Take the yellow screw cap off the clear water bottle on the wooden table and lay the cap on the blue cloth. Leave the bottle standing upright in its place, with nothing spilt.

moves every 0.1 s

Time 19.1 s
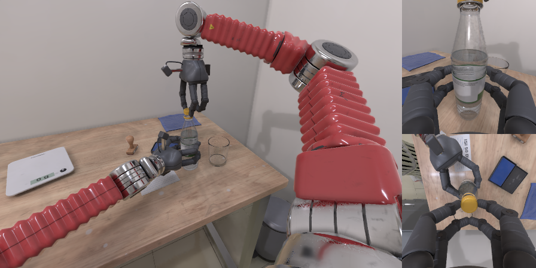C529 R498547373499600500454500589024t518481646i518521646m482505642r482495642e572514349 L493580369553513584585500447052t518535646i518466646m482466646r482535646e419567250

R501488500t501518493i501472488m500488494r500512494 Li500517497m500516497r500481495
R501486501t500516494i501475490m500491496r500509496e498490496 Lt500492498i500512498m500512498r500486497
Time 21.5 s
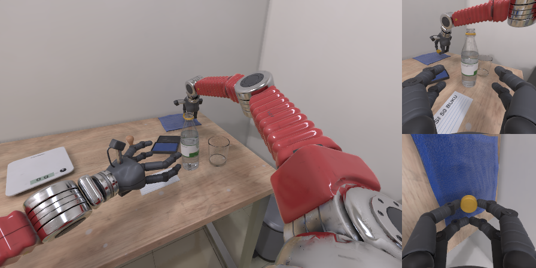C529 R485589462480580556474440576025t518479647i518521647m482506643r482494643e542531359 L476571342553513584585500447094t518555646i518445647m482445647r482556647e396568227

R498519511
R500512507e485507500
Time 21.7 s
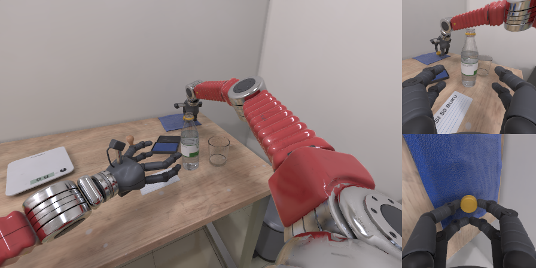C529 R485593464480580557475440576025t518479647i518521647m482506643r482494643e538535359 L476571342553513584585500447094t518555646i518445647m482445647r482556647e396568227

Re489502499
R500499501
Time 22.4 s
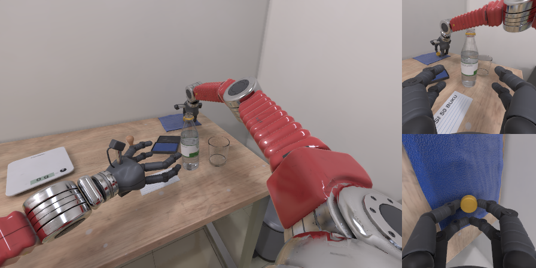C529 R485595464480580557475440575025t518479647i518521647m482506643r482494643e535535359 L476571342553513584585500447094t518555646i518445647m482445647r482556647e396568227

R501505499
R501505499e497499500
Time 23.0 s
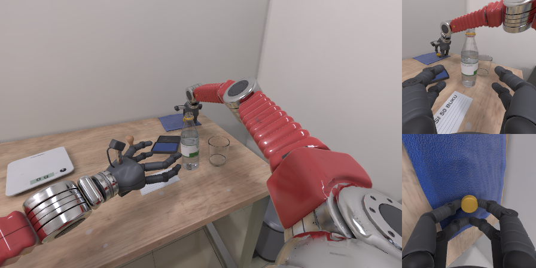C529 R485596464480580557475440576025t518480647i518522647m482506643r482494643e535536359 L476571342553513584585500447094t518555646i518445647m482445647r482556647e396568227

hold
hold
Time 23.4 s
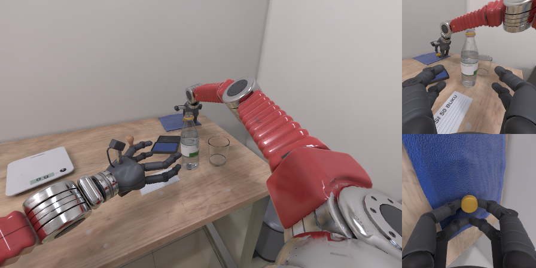C529 R485596464480580557475440575025t518480647i518522647m482506643r482494643e535535359 L476571342553513584585500447094t518555646i518445647m482445647r482556647e396568227

R501496499t500510497i500484495m500499500r500501500
Rt500502499i500494498m500509503r500491503
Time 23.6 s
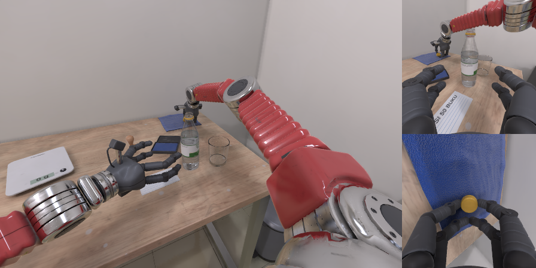C529 R485596464480580557475440576026t518480647i518522647m482507643r482493643e535535359 L476571342553513584585500447094t518555646i518445647m482445647r482556647e396568227

Rt500496500i500502500m500517504r500483504
Rt500495500i500503500m500517503r500483503
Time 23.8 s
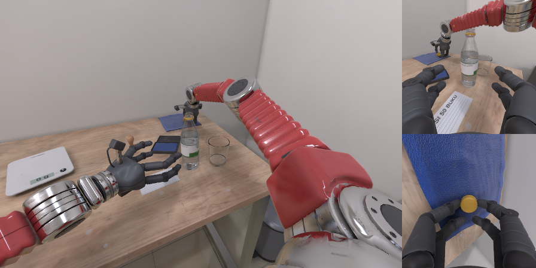C529 R485595464480580557475440576028t518478647i518522647m482514645r482486645e535535359 L476571342553513584585500447094t518555646i518445647m482445647r482556647e396568227

Ri500503499
Rt500496500
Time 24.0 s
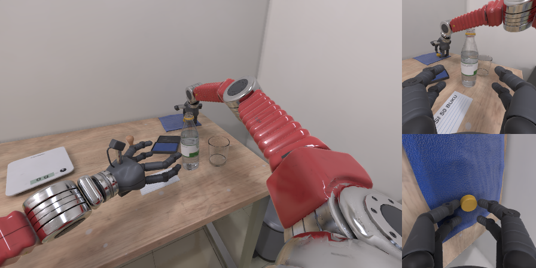C529 R485595464480580557475440575032t518476647i518524647m482524647r482477646e535535359 L476571342553513584585500447094t518555646i518445647m482445647r482556647e396568227

hold
hold
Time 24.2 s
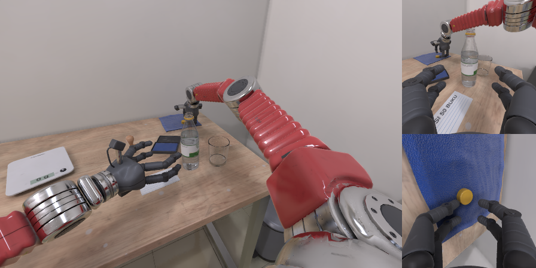C529 R485595464480580557475439575034t518475646i518525646m482525647r482476646e535535359 L476571342553513584585500447094t518555646i518445647m482445647r482556647e396568227

Rt500496500i500502500m500502500r500496500
R500496500t500492500i500505500m500505500r500492500
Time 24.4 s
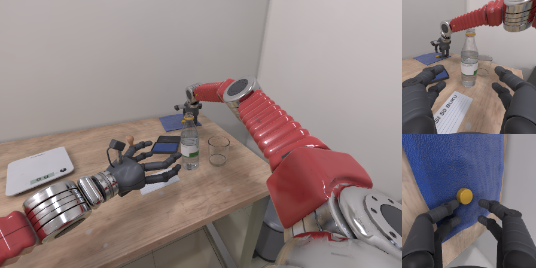C529 R485595464480580557475440575036t518474646i518526646m482526647r482475646e535535359 L476571342553513584585500447094t518555646i518445647m482445647r482556647e396568227

R500492500t500494500i500502500m500502500r500494500
R500487499t500492500i500504500m500504499r500492500
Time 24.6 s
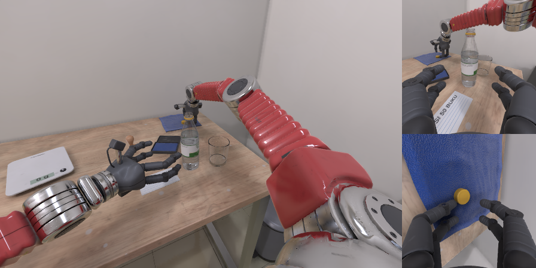C529 R485594464480580557474440576042t518470646i518528646m482528647r482471646e534535359 L476571342553513584585500447094t518555646i518445647m482445647r482556647e396568227

R501482498t500491500i500506500m500506500r500493500
R502473496i500509500m500510500r500492500
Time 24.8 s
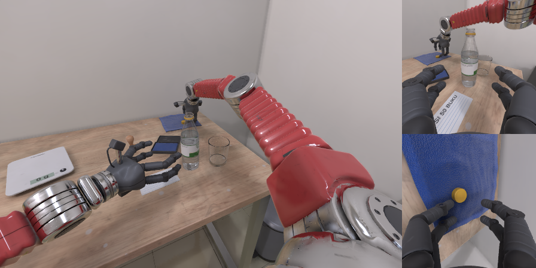C529 R485590464480580557474440575052t518463646i518532646m482532646r482466646e535533359 L476571342553513584585500447094t518555646i518445647m482445647r482556647e396568227

R502465494t500493500i500511500m500511500r500492500
R501455488497500499500t500493500i500512500m500512500r500491500
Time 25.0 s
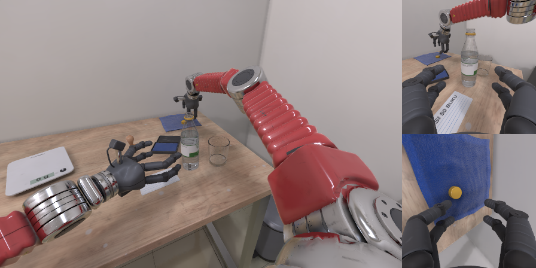C529 R485582463480580557475440576063t518459646i518538646m482538647r482461646e537529358 L476571342553513584585500447094t518555646i518445647m482445647r482556647e396568227

R501452482493500497500t500491500i500512500m500512500r500489500
R501450475491500497500t500492500i500509500m500509500r500491500
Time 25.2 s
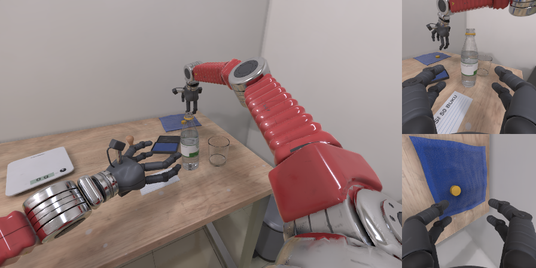C529 R485575460481582553473443578073t518455646i518544647m482544647r482456647e537523357 L476571342553513584585500447094t518555646i518445647m482445647r482556647e396568227

R503454470491500497500
R504456465492500497500
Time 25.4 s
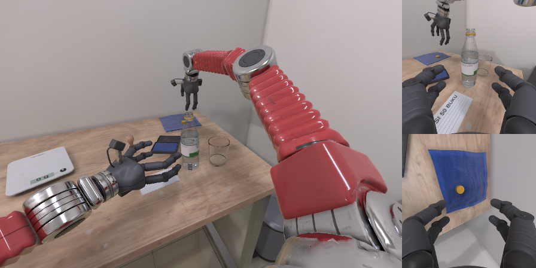C529 R486563452483587547472450582082t518451646i518549647m482548647r482451646e538517355 L476571342553513584585500447094t518555646i518445647m482445647r482556647e396568227

R504460462492500497500
R503465459492500497500m500501500
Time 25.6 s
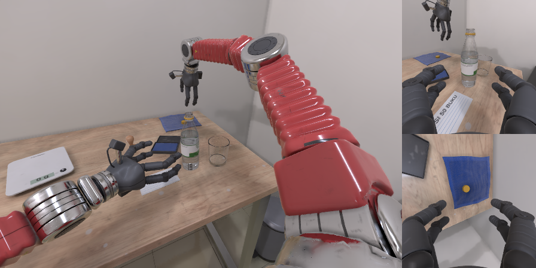C529 R487555444485589542471455585082t518450646i518549646m482549647r482451646e542511353 L476571342553513584585500447094t518555646i518445647m482445647r482556647e396568227

R503468457492500497500e518480491
R504471454491500497500e520482490
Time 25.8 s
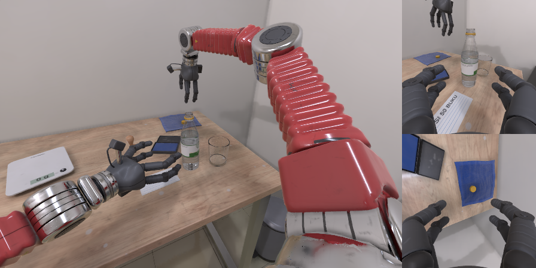C529 R487549434487592537470461587083t518450646i518549646m482549647r482451646e546507350 L476571342553513584585500447094t518555646i518445647m482445647r482556647e396568227

R505474454491500498500
R504477452491500497500
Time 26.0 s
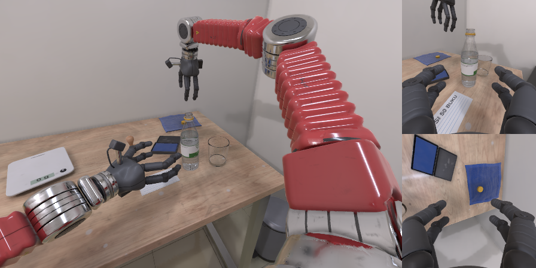C529 R488545425489594532469467589083t518450646i518549646m482549647r482451646e550503348 L476571342553513584585500447094t518555646i518445647m482445647r482556647e396568227

R504480449491500497500
R504483449492500497500
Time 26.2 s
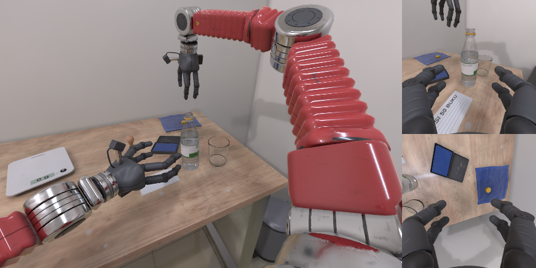C529 R489542417490596527469471590083t518450646i518549646m482549647r482451646e554500346 L476571342553513584585500447094t518555646i518445647m482445647r482556647e396568227

R505486448491501497500
R505489448491500497500
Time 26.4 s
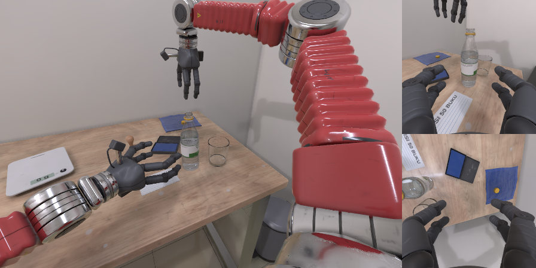C529 R490538403493598521469478592083t518450646i518549646m482549647r482451646e558497343 L476571342553513584585500447094t518555646i518445647m482445647r482556647e396568227

R504492448490500497500
R504497447490500497500
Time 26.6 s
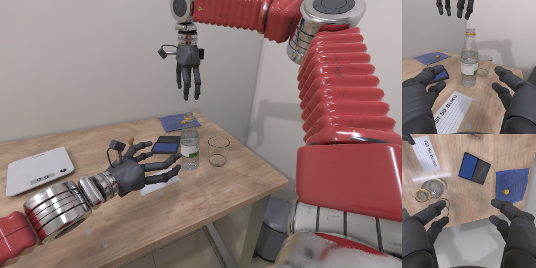C529 R491537392496599514468485594083t518450646i518549646m482549647r482451646e562496341 L476571342553513584585500447094t518555646i518445647m482445647r482556647e396568227

R504501449489500497500
R504505455489500497500
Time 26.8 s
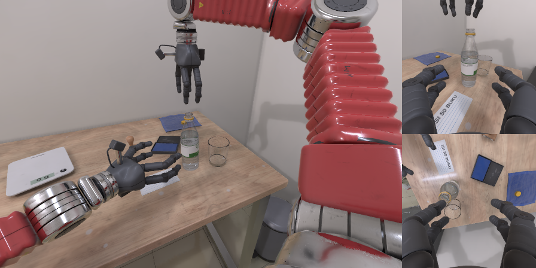C529 R492538384497600509468491594083t518450646i518549646m482549647r482451646e565495340 L476571342553513584585500447094t518555646i518445647m482445647r482556647e396568227

R503508463491500497500
R502510471494500498500
